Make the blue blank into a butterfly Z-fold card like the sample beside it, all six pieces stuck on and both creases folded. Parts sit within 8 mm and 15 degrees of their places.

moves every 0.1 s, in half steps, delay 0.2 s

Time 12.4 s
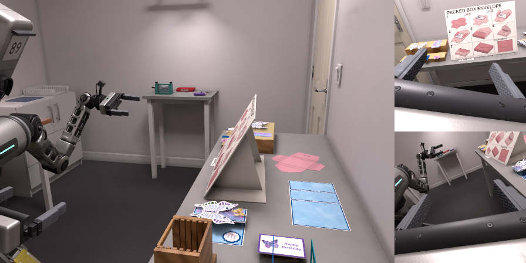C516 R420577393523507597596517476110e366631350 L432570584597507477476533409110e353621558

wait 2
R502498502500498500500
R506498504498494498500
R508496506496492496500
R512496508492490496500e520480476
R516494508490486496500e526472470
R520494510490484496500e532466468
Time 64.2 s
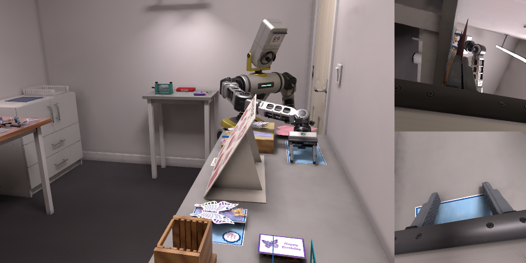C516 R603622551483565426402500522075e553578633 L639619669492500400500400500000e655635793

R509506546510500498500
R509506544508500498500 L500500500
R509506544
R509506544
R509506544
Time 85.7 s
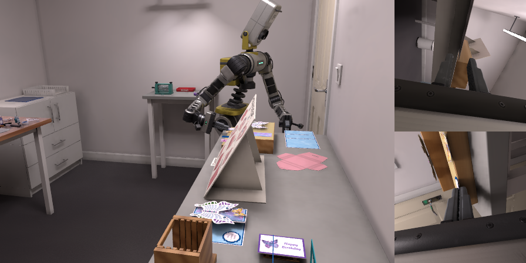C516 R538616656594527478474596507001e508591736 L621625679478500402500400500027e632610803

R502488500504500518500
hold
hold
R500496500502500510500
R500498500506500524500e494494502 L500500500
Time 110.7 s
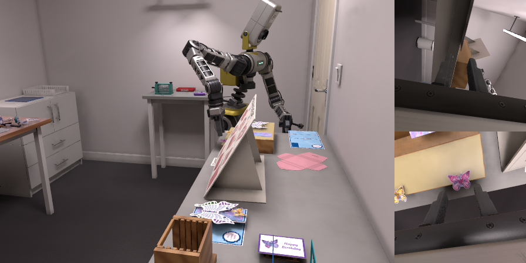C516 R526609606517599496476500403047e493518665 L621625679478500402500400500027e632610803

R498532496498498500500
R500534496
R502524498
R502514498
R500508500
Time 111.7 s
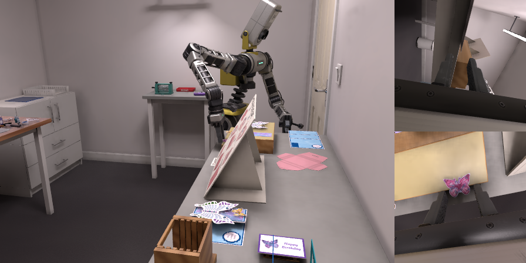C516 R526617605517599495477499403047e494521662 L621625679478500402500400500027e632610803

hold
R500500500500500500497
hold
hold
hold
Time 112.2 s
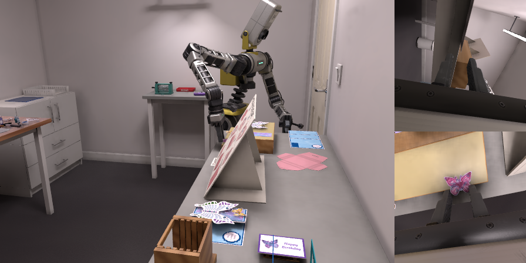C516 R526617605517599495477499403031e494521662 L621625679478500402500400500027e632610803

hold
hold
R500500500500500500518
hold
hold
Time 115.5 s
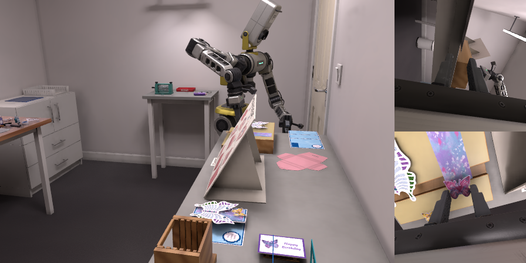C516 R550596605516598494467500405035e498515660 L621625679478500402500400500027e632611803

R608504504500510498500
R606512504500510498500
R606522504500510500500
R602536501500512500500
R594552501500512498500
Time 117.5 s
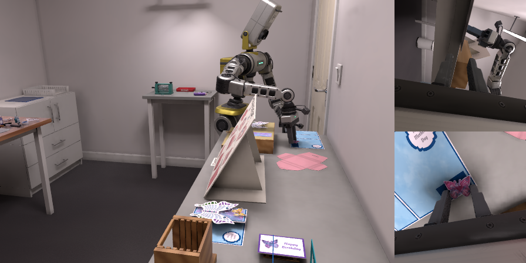C516 R608621607515598491446500416035e532556634 L621625679478500402500400500027e632610803

R500504500
R500502500
hold
hold
hold
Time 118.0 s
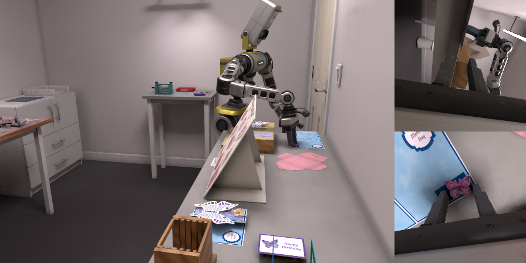C516 R608623607515598491446500416044e532556634 L621625679478500402500400500027e632610803

R500490500
R502480498500500500460
R516484490500500500460
R526496482500500502476
R520506486
R508510494
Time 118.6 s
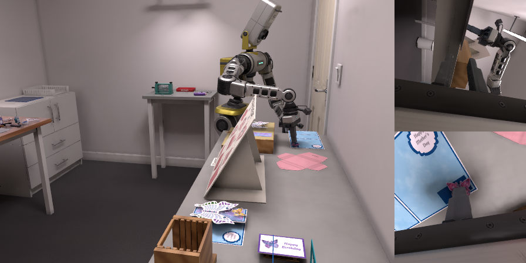C516 R611620606515598491446500416000e533557634 L621625679478500402500400500027e632610803

R500518500
R500522500
R500514500
R500512500
hold
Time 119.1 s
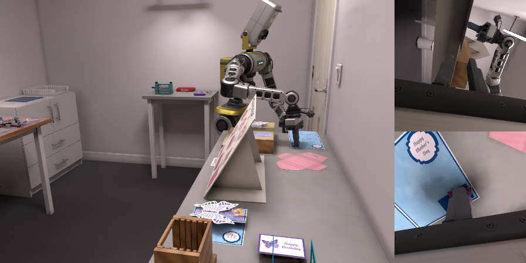C516 R612623605514598490446500416000e537560634 L621625679478500402500400500027e632610803

hold
R500496500
R502480500500498498500
R510472498498494492500 L502500496500498500500
R516478498498488488500
R524488496498482482500 L502500496500496500500
R526492496496476476500 L506500494
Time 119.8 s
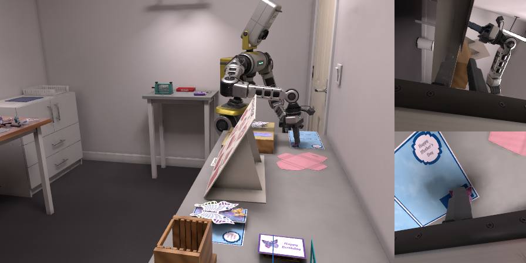C516 R614619605518598490448501414000e536558634 L621625678479500402500400500027e631611803

R524494496496474474500 L506498492500496500500
R524496496496474474500 L506498492500494500500
R526496496496472474500 L504500490500494500500
R526496498496472474500 L506500490500494500500
R526498496496474474500 L508500490500492500500
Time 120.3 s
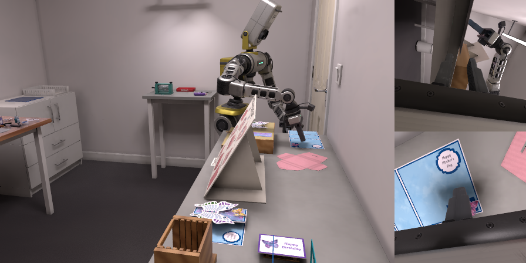C516 R620618604539592494468507406000e532557634 L622624677483500402500400500027e630611802

R526500496496474474500 L508500488500492500500
R524502498496472474500 L506500486500494500500
R524502498496472474500 L504500484500494500497
R524502498496474474500 L502500482
R524502496496474474500 L500500482
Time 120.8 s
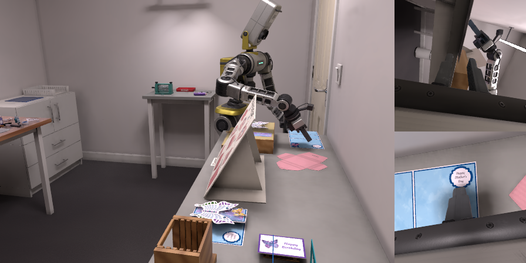C516 R627617603560580504495509401000e532559635 L624624673489500401500400500027e626612799

R524504496496472474500 L500500484
R522506498494472474500 L498500484500500500496
R518506500496476478500 L498500486
R514506500496482484500 L498500490
R510510498498490490500 L500500492
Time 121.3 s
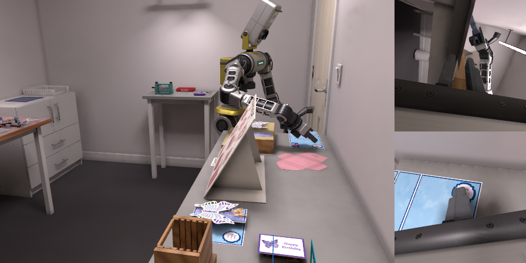C516 R633618602575563519521503402000e537569637 L624625669490500400500400500020e625612795

R502518498 L500500494
R500520500 L500500496
R500518500 L498500498
R500510500
hold
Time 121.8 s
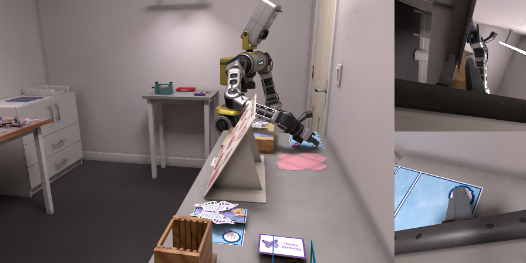C516 R635621602578557525530500405000e542574638 L624624667490500400500400500020e624612792

L500500500500500500492
hold
L502500500500500500494
L500502498502500500496
L500502498502500500497
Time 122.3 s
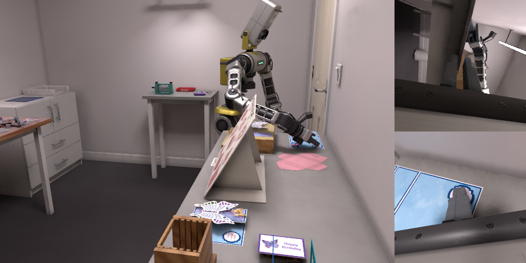C516 R635622602579556525530500405000e543574639 L624624667490500400500400501008e624612792

hold
L502500500
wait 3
R498510500
hold
hold
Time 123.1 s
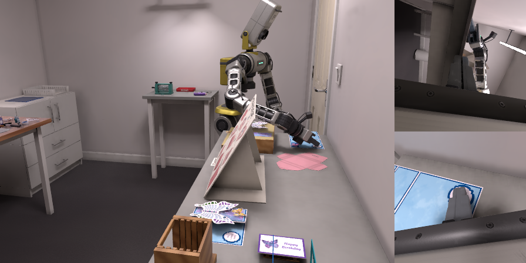C516 R635622602579556525530500405000e543574639 L624624667490500400500400500001e625612792

L500500500500500500509
hold
R498510502
hold
L500502498500500500491
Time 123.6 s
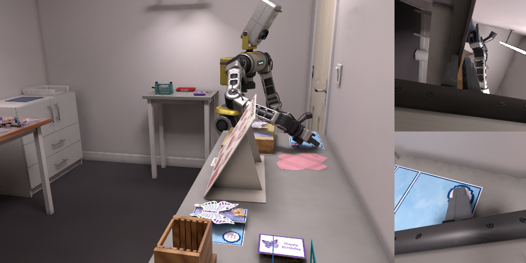C516 R635622602579556525530500405000e543575639 L624624667490500400500400500010e625612792

hold
hold
hold
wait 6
L500492496504500500500
L500480496508500498500
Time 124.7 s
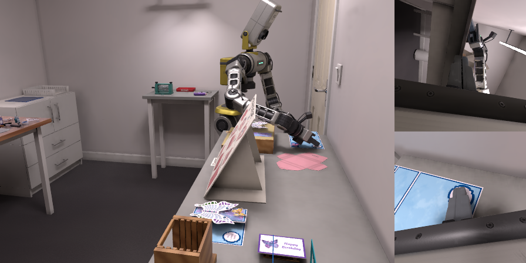C516 R635622602579556525530500405000e543575639 L624624667490500400500400500000e625612792

L500460492514500496500
L498446486522500496500
L496440480526502494500
L496444474528502494500
L492448466526502494500
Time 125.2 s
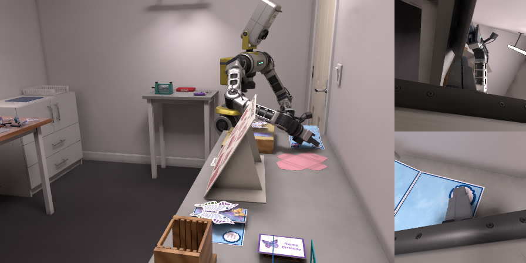C516 R635622602579556525530500405000e543575639 L623615665491513401498401487000e643604790

L491452458524502494500
L489458450520502494500
L487468442516502496500
L485486434
L483502430
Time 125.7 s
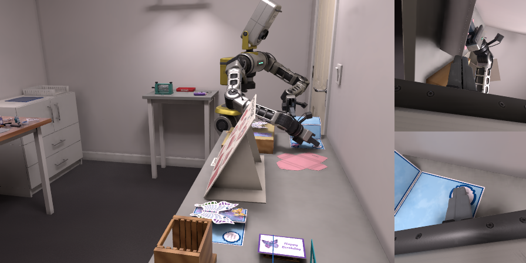C516 R635622602579556525530500405000e543575639 L621602654492535407492406465000e663576768

L485520434
L485532440
R498500502500492504500 L489534456
R498490502500482504500 L492532474
R500478502500480502500 L496530482
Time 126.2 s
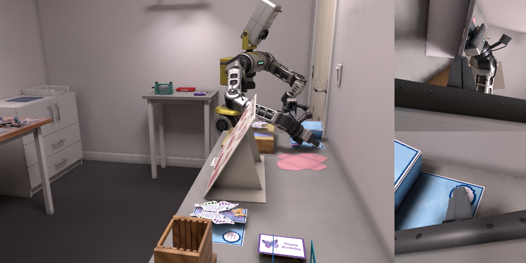C516 R635622602579556525530500405000e543575639 L617605636492537407492407464000e653572752

R500472504500478500500 L496526484
R500472516500476500500 L496520488
R504468528500472500500 L498516494
R505466536500470500500 L500512496
R505470538500472500500 L500510498
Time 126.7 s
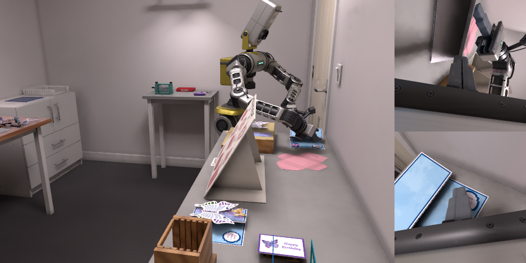C516 R635616605571557541549500413000e550572637 L616612632492537407492407464000e646575748

R505484542500472500500 L500506498
R509496548500470500500
R511502552500470500500
R509506548500472500500 L500500500500500500520
R506508532500480500500
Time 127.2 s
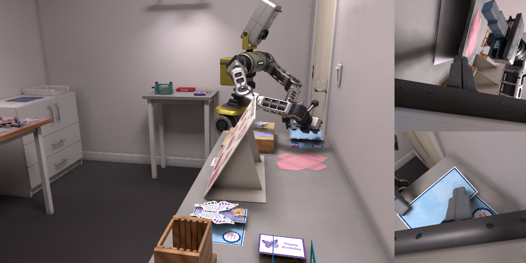C516 R638611618556557560573500432000e557571636 L616613631492537407492407464000e645576748

R504510516500488500500 L500500502
R502510506 L502494516
R502512506 L504488532
R500516506 L505482544
R500518506 L503482546
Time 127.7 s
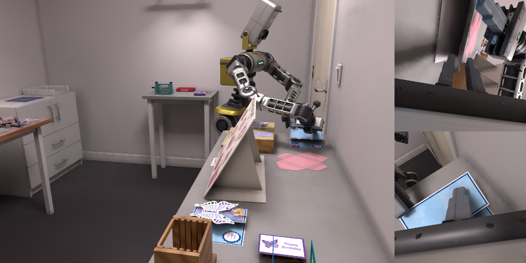C516 R638613623549557566580500440000e561572637 L616612635492537407492407464020e648577751

R500514502 L503486538
R500510500 L502490524
R500512500 L502496512
R500514500
R500510500
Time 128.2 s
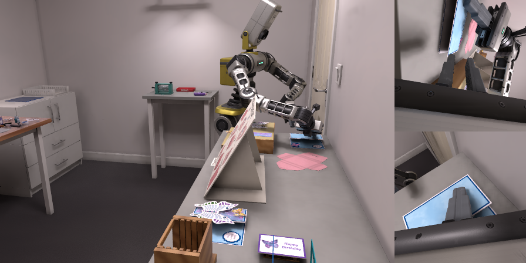C516 R638617623549557566580500440000e561573638 L617608643492537407492407464020e655577757

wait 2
R500506500
Re506512506
Re510520510
hold
R498506500500500502500e508516510
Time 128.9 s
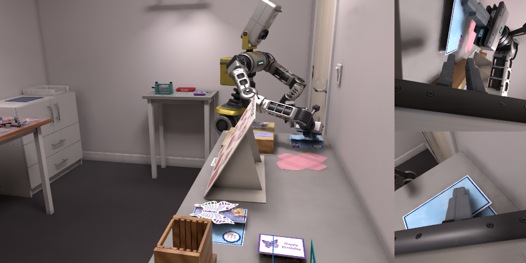C516 R639617623550557566580499440000e562575639 L617609643492537407492407464020e655577757

R498506500e508516510
hold
hold
R500504500 L500498500
R498490500500502502500 L500496506
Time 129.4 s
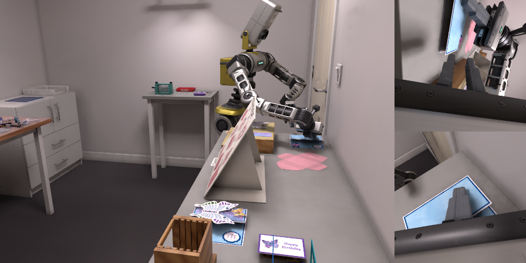C516 R639617623549557566580500440000e564578640 L617609643492537407492407464020e655577757

R496470500500506502518 L500492518
R490438496500516498500 L495488538
R480414494502526498527 L493484556498500500526
R466402490502532498500 L493486570
R456402487502532498510 L493488578498498500540
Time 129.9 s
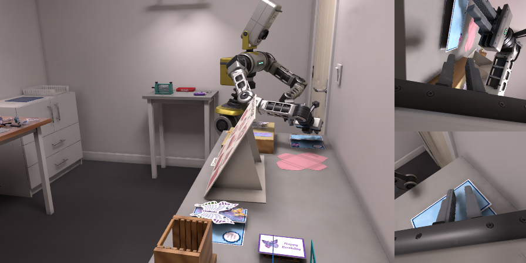C516 R638611623553557563576500436018e557577639 L617607647492537407492407464020e657577760

R444414487502532500500 L493490580498498500531
R436428487502532502506e400458509 L491490576498500500537e521510556
R432448487500530504500e416480521 L491494566e517506548
R430466485500528506500e430502531 L493496556498500500500e511508542
R424480481500530508505e439516537 L495498546498500500508
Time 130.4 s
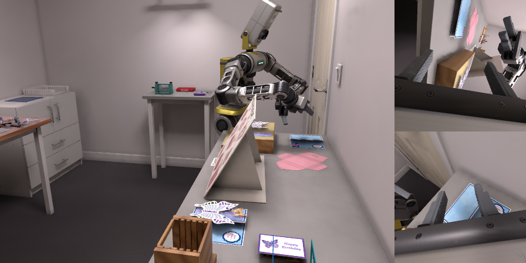C516 R625587620570556544553501415049e530568639 L615603668493535407492406465102e664581776

R410494479500532512500 L498500534
R398508477498534514504 L498500522
R392520472498534516500
R390530472498534518505
R392538474500532518500
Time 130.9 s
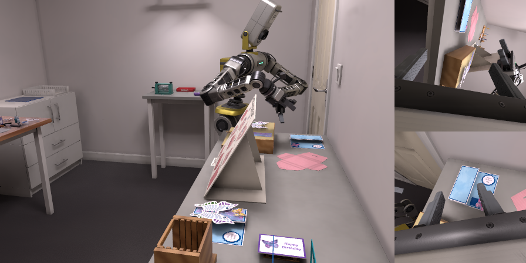C516 R602582615574563522526503404058e513572650 L614603679493534406492406466110e666583785

R392544476500530518504
R392548476500530518500
R394550476500530516504
R400552479498528514500
R412546483498522512500
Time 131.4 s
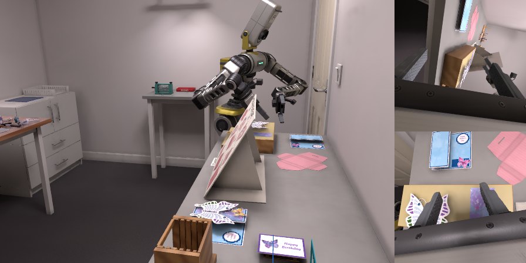C516 R574591608567574499496503400067e503579665 L613603680492534406492406466110e666583785

R438532487500516510500
R464520491500510506500
R484508496
hold
hold
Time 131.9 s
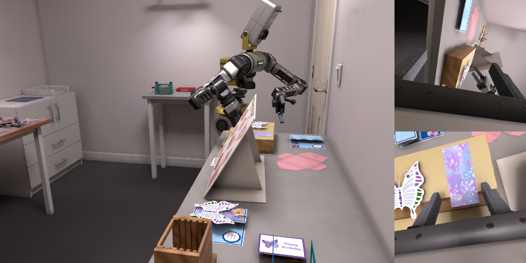C516 R554600604559580487477500403071e498582674 L613603679492534406492406466110e666583785

R506516500
R508530500
R506530500
R504522500
R500516500
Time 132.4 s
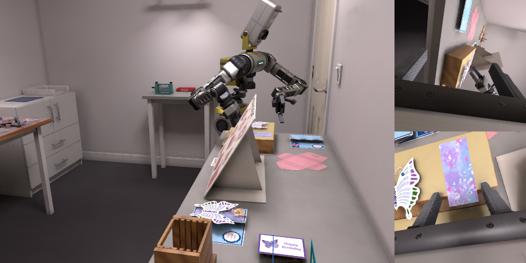C516 R554604604558580486477500403071e499583675 L613603680492534406492406466110e666583785

R500510500
R500504500
hold
R500500500500500500484
hold
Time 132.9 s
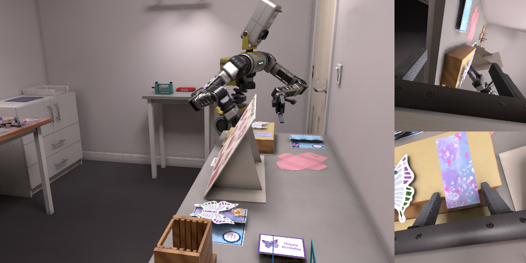C516 R555608604558580487477500403071e499584676 L613603679492534406492406466110e666583785

R500500502500500500500
hold
R500498500500500500497
R500496500
R500492500
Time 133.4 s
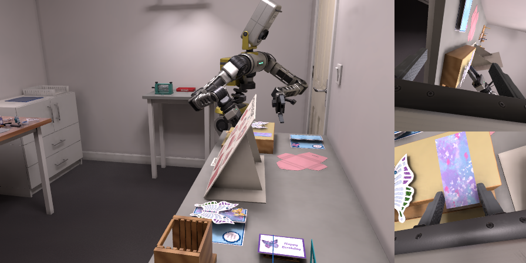C516 R555608604558580486477500403058e499584676 L613603680492534406492406466110e666583785

R500488500
R500486500
R500486500
R498484500
hold
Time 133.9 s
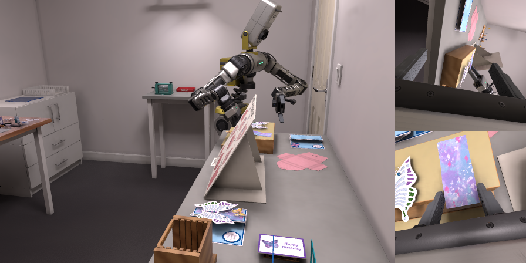C516 R555605604558580486477500403058e499583676 L613603679492534406492406466110e666583785

R502496500
hold
hold
R506488502
R514476504
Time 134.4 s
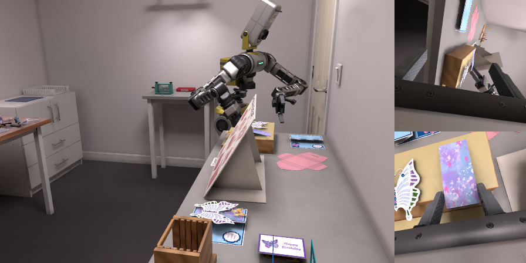C516 R555603604558580486477500403058e498583675 L613603679492534406492406466110e666583785

R538466513
R564464523
R582472531
R592484533500498500500
R596496533
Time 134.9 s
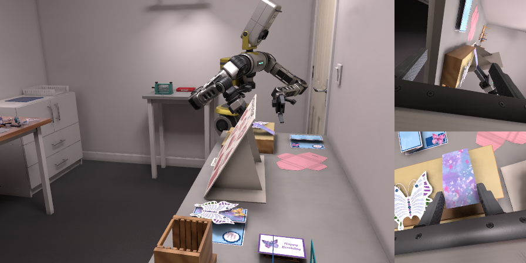C516 R563597606558580486477500403058e499581672 L613603679492534406492406466110e666583785

R596504535
R596510535
R596514533500498498500
R594520533
R592524533
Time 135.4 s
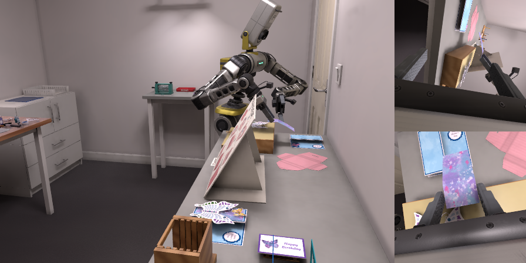C516 R588596616558580486477500403058e504579664 L613603680493534406492406466110e666583785

R586528531
R578530529
R558526521
R536518511
R516508504
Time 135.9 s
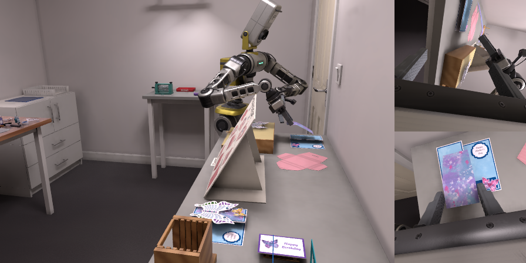C516 R612603625558580487478500402058e512574651 L613603679493534406492406466110e666583785

R504502500500498500500
hold
hold
R500522500
R500542500
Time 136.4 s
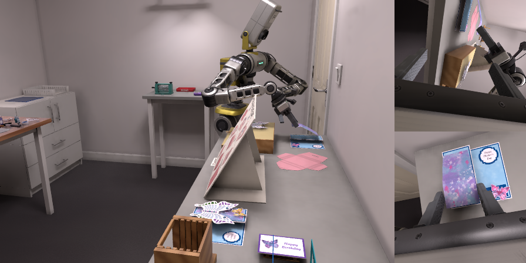C516 R617605626559580488479500402058e515573648 L613603679492534406492406466110e666583785

R502546500
R502542500
R502534500
R502524500
R502514500
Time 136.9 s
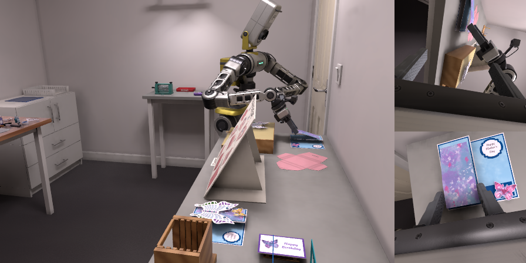C516 R617615626558580488479500402058e516577651 L613603680492534406492406466110e666583785

R500508500500500498510
R500504500500500498509
hold
R500500500
hold
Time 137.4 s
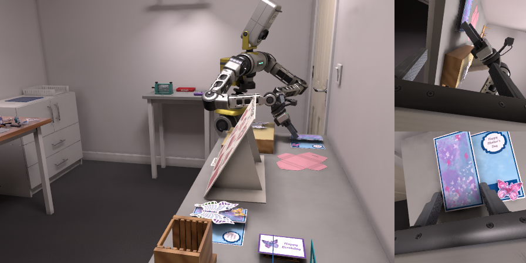C516 R618618626559580488479500402067e515578652 L613603680492534406492406466110e666583785

hold
R500492500
R502484500500500500467
R508486498
R516496496500500500460
R522500496500500502466
R522502496
